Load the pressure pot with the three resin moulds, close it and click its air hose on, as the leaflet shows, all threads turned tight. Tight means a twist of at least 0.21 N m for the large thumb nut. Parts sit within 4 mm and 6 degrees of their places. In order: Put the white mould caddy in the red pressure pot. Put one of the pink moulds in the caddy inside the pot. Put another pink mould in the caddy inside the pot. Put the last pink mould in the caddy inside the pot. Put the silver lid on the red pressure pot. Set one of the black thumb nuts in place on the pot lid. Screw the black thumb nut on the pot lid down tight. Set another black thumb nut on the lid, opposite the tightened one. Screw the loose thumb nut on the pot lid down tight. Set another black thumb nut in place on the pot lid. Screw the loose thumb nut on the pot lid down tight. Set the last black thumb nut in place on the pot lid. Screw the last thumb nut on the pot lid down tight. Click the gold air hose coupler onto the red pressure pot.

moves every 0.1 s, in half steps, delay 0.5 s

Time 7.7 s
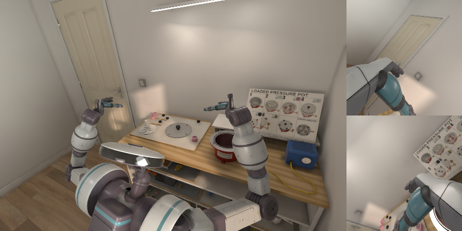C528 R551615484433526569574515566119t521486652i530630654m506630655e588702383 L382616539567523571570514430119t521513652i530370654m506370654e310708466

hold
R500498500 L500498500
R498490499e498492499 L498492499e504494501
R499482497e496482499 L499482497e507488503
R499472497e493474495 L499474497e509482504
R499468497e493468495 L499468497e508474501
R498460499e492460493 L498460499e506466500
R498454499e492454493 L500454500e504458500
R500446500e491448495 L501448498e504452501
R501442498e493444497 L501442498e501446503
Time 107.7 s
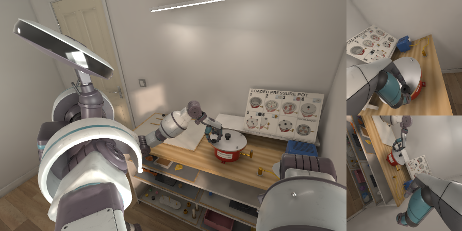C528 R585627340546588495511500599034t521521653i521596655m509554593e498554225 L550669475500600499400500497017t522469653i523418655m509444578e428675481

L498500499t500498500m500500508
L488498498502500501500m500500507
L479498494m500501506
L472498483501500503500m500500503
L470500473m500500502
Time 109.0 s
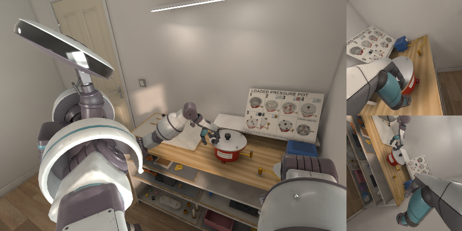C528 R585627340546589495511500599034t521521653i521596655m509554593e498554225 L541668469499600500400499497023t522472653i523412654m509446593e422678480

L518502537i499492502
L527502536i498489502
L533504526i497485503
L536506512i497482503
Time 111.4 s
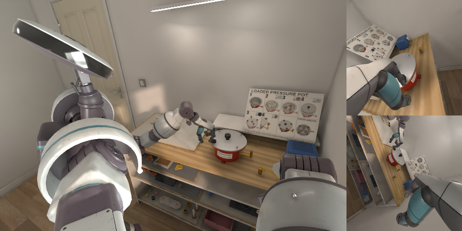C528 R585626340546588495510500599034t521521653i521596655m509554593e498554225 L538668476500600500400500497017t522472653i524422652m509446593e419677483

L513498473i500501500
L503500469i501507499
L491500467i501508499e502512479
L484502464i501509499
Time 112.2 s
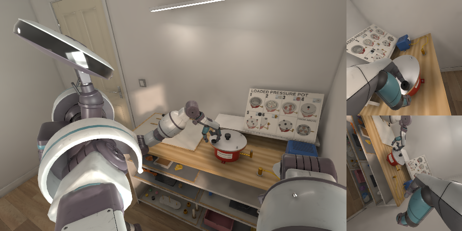C528 R585627340546588495511500599034t521521653i521596655m509554593e498554225 L546669474500600500400500496027t522472653i521404656m509446593e426676481

L483500506i500501500
Li499496501
Li499494501
hold
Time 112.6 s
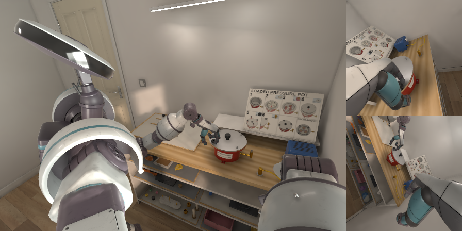C528 R585627340546589495510500599034t521520653i521596655m509554593e498554225 L541669469500600501400500497021t522472653i523415654m509446593e422678479

hold
L495500513
L492500525
L497502535
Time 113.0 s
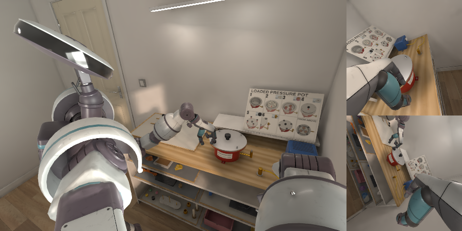C528 R585627341546588495511500599034t521521653i521596655m509554593e498554225 L538669470500600500400500497021t522472653i523414654m509446593e420679480

L506502539
L517504539i497494501
L527504536i497490502
L535504526i497486502
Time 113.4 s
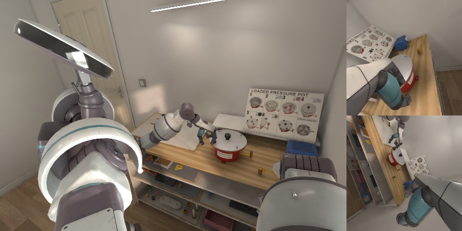C528 R585627340546588495511500599034t521521653i521596655m509554593e498554225 L538669471499600500400499497021t522472653i524415654m509446593e419678481

L536504512i496483502
L534506494i497483502
L526502482i497489501
L513500473i500501500
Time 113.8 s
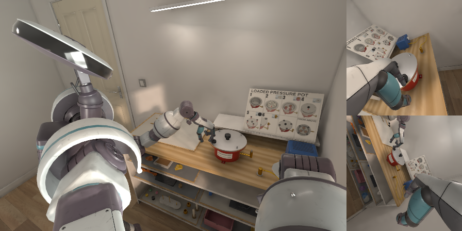C528 R584626340547588495510500599034t521521653i521596655m509554593e498554225 L539668477500600500400500497017t522472653i524422653m509446593e419677483

L500498468i501507499
L487500463i501508499
L478500462i501508499
L470502462i501511499
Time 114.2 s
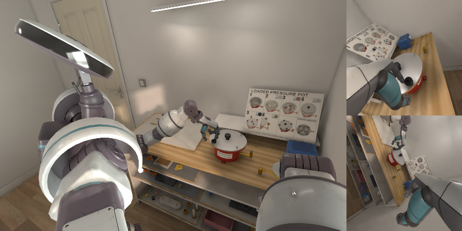C528 R585627340546589495511500599034t521521653i521596655m509554593e498554225 L546669479499600500400499497026t522472653i521404656m509446593e425675483

L461500472i502515499
L461500489i502514498
L468500505i501508499
L482502519i500499500
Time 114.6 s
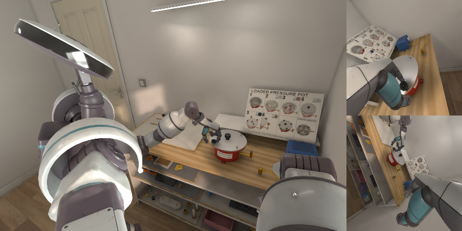C528 R585627341546589495511500599034t521521653i521596655m509554593e498554225 L545669472500600500400500497028t522472653i521402655m509446593e425677480

L494502528i499496501
L508500535i499495501
L515500540
L524500544i498493501
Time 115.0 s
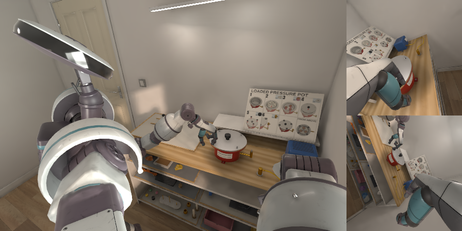C528 R585627340546588495510500599034t521520653i521596655m509554593e498554225 L538669468500600500400500497020t522472653i523416654m509446593e421679480

L533502541i498488501
L540504529i497485502
L540506513i497483502
L530504494i498486502
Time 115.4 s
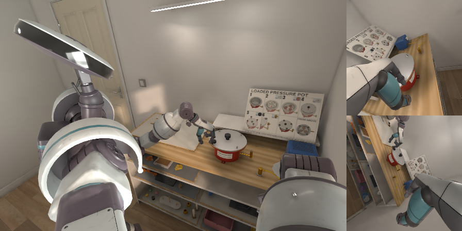C528 R585627340546588495511500599034t521521653i521596655m509554593e498554225 L538669474500600500400500497018t522472653i524420654m509446593e418678482

L518500481i499498500
L505498470i500504500
L495500464i501507499
L485500460
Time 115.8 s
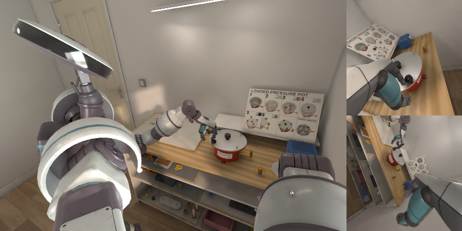C528 R585626341546588495510500599034t521521653i521596655m509554593e498554225 L543669481499600500400499497022t522472653i522413654m509446593e422675485

L477502459i501507499e487516478
L468500462i501511499
L461500472i502515499
L461500489i502515499
